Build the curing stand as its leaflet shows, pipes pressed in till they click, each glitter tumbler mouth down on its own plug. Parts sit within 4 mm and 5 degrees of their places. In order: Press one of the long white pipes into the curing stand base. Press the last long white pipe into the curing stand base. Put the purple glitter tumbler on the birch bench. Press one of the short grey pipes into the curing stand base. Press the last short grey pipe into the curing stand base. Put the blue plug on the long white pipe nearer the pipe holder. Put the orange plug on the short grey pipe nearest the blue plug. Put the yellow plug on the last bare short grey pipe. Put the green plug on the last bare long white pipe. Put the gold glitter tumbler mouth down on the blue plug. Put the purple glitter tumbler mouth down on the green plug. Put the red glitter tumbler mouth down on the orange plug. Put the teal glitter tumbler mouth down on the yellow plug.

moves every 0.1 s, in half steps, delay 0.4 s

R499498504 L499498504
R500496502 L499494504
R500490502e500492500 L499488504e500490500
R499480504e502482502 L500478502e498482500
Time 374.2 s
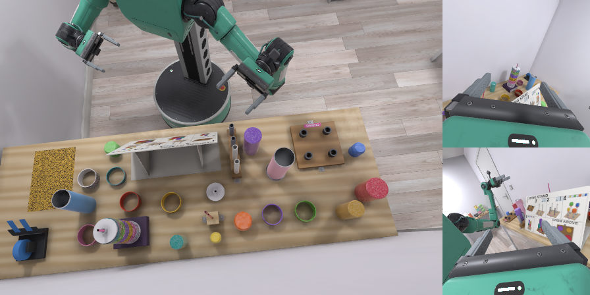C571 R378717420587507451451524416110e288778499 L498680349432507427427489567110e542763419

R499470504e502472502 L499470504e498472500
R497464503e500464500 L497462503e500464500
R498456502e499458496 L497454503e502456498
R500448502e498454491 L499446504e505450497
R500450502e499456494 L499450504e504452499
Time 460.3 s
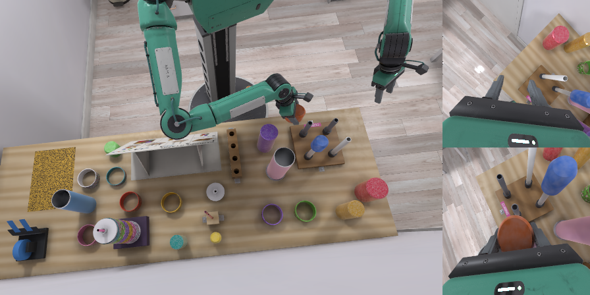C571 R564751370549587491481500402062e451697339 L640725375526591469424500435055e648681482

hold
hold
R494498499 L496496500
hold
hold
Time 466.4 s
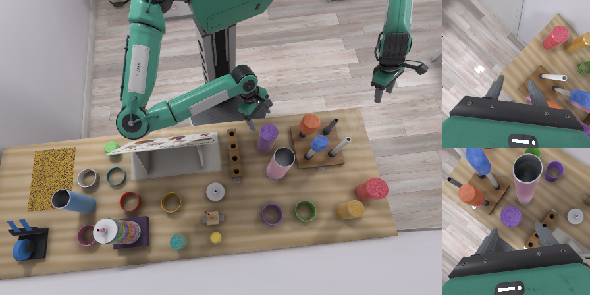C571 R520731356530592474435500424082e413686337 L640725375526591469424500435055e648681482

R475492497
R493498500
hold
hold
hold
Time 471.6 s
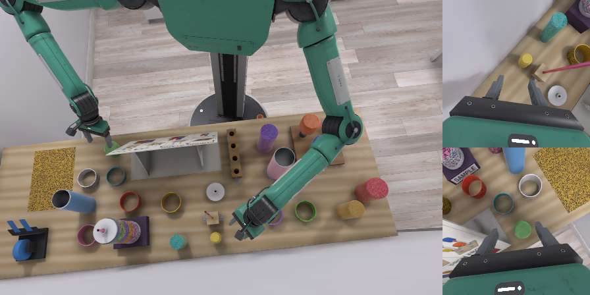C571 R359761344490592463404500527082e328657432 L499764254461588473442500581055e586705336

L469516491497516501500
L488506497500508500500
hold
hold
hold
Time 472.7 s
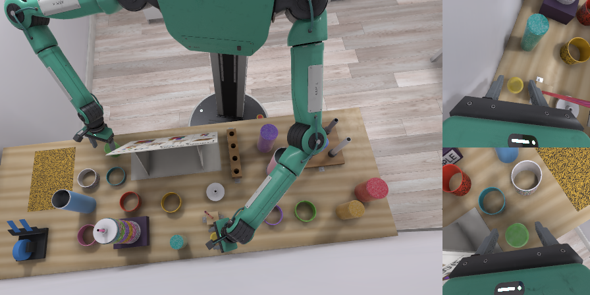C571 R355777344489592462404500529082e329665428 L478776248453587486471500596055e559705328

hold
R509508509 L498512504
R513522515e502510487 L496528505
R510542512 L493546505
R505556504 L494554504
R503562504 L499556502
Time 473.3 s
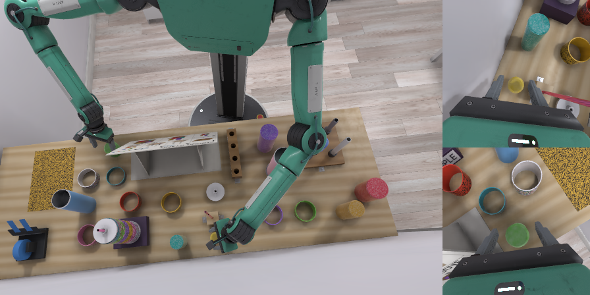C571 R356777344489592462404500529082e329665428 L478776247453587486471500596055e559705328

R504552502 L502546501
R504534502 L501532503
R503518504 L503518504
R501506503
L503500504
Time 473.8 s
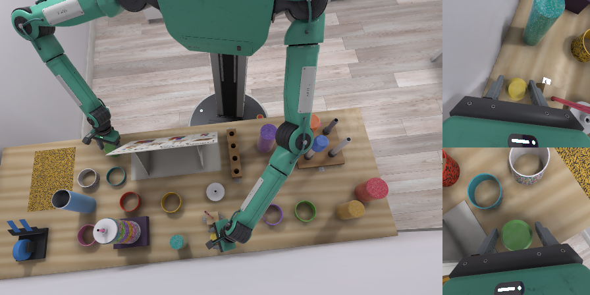C571 R357791346489592462404500529082e330672423 L477790248453587486472499596055e550708330

hold
R502498501502500501471 L501496503499500502482
hold
R504496502500500500500
hold
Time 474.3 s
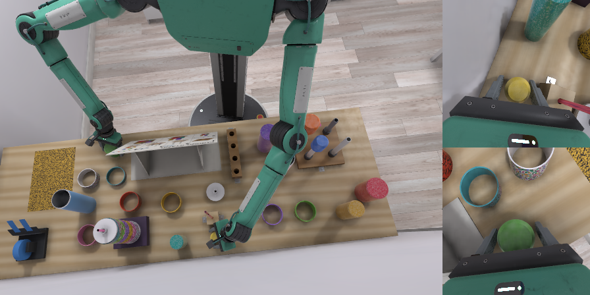C571 R357795346489592462404500529082e331676422 L477794248453587486472500596055e545709331

R501498503
hold
R502498501500500500497
R502498501
R502498501500500500496
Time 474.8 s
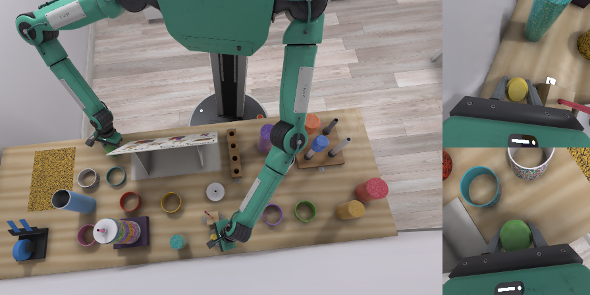C571 R357795346489592463404500529054e331676422 L477794248452587486472500596038e545709331

hold
hold
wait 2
R501478503 L503480504
R501454503 L505460504500498500500
R504426500 L517438506501486498500
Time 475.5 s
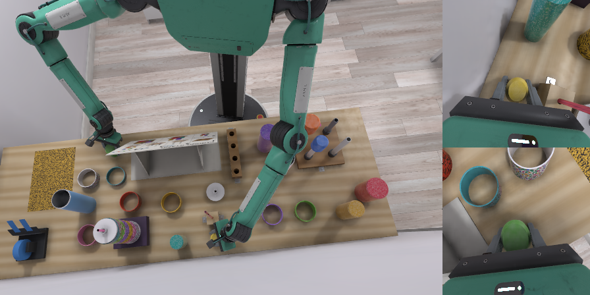C571 R357795346489592463404500529051e331676422 L477794248452587486472500596038e545709331

R511404501 L527424513500476500500
R516394499498498499500 L533426519500470500500
R522394495 L535440519502466501500
R529396492500496500500 L534446517502464501500
R534400490502494501500 L534450517500464500500
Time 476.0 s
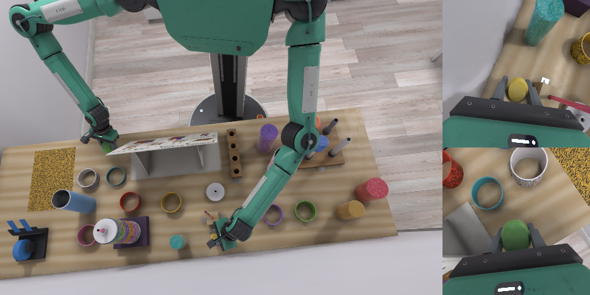C571 R358780346489592463404500529051e329667427 L480782249454587481462500593038e561708330

R545402486500494500500 L534452517500464500500
R554408484500492500500 L536454518502466501500e537504516
R564414483500490500500 L539452517502466501500
R572420480500490500500 L539452517500464500500
R581428475500490500500 L536452518500464500500
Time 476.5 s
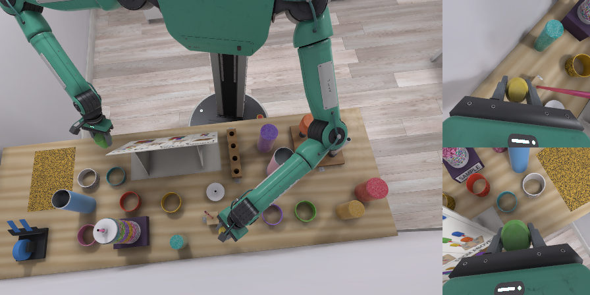C571 R366752343491592462403500525051e328656433 L489767254463587467433500574038e579706333

R587436473500488500500e504526437 L536454518500466500500
R592444472500488500500e506530425 L536454518500466500500
R595452471500488500500e512536412 L534456517500468500500
R601460472500486500500 L527466513500474500500
R602466470500486500500 L520478510501482498500
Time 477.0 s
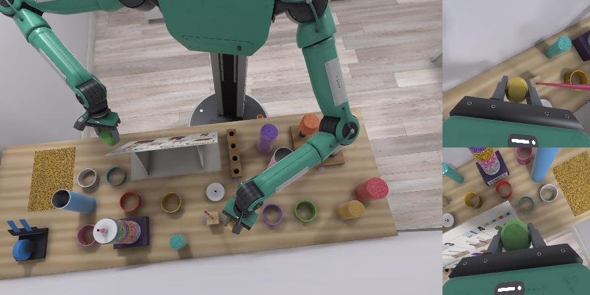C571 R386731337494592462401500515051e328659425 L499754258476587456412500548038e588706337

R602472470500486500500 L511488505
R604476469498486499500 L504494502500498500500
R604482469498486499500e554530391 L501498503
R598486472500486500500
R577490480500488500500
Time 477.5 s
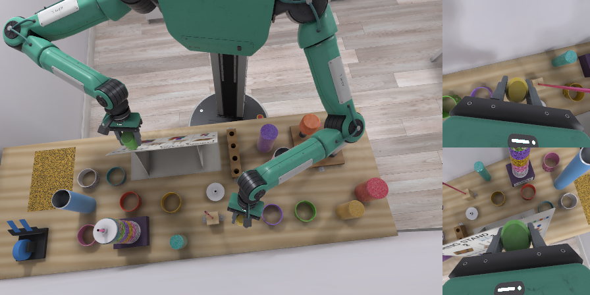C571 R413720328499592461400500502051e334670398 L505746261486587452404500529038e591706338

R551494487500492500500
R525496494
R506498501
hold
hold
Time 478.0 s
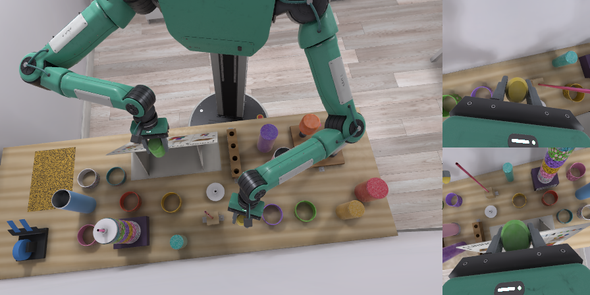C571 R435717321503592461400500491051e346676377 L505746261486587452404500529038e591706339

hold
hold
B499502501
B497508503
R503498504 B493516505
B488525508
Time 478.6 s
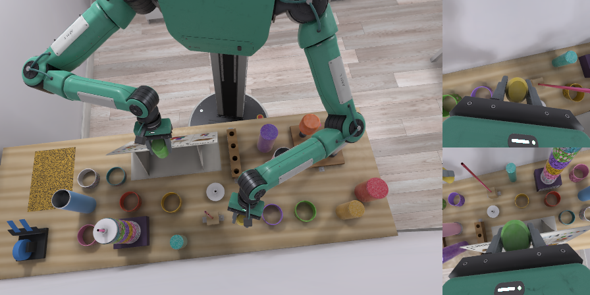C571 R437717321504592461400500490051e348677374 L505746261486587452404500529038e591706339

B485532512
B482540515
L504498502 B479546517
B476551518
B474556520
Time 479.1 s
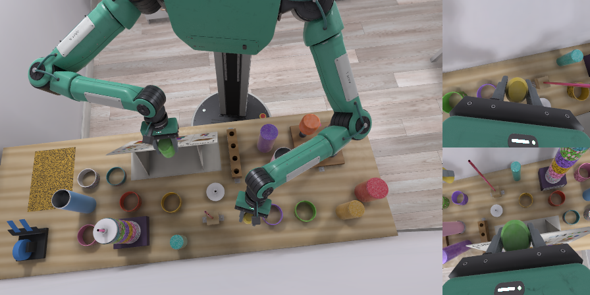C571 R447717322505592461401500488051e361677373 L517746264487587452404500527038e605706345

B473557521
B472559522
B472560522
B472560522
B472560522
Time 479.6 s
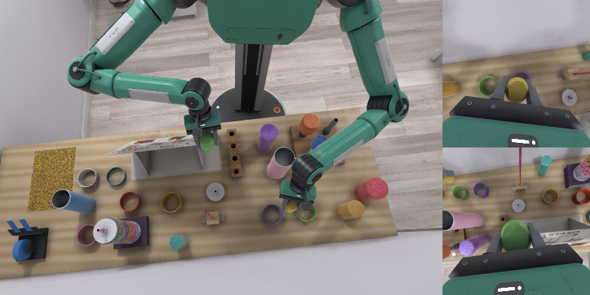C571 R485717329507592462402500481051e396677374 L559746276490587451402500520038e641706363

B474556520
B476553519
B478548518
B481541515
B483535513
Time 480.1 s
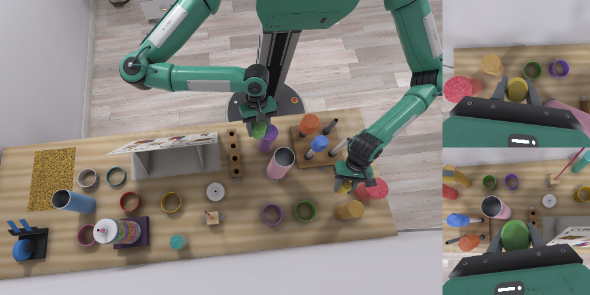C571 R525717339510592462403500474051e429677376 L603746291494587451401500513038e674706382

B487527510
B492519507
B495511504
hold
hold
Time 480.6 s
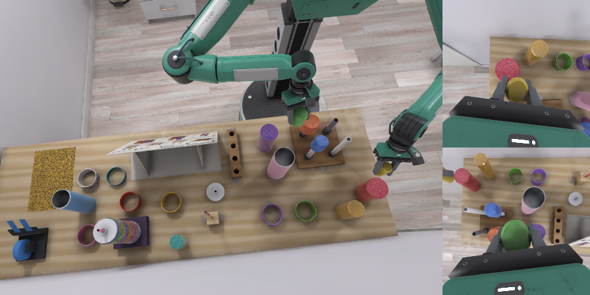C571 R559717350512592463405500468051e459677381 L639746307497587450400500506038e704706402

hold
hold
hold
hold
hold
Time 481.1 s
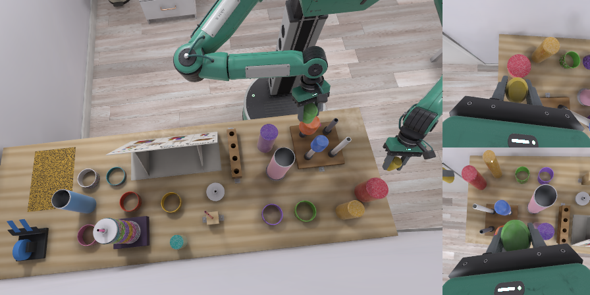C571 R565717352513592463406500467051e466677382 L645746311498587450400500505038e710706407

hold
L490498521500504500500
L479500543500510500500
L469502568500518500500
L459504589500524500500
